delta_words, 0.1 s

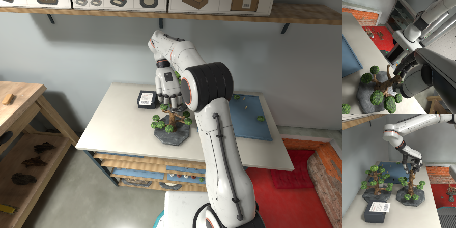R 9 561 543, -2 100 0, 30 1 -96, 25, tips 20 43 177, 34 89 179, 9 90 178, -15 61 80, -31 59 72. Base. Camera 786, 0 76 65, 100 0 0

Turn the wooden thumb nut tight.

R left 2 near 1 ccw 26 tipright 1 open 6t500497500i499503500m500505500r500497508l501497508 B500500500
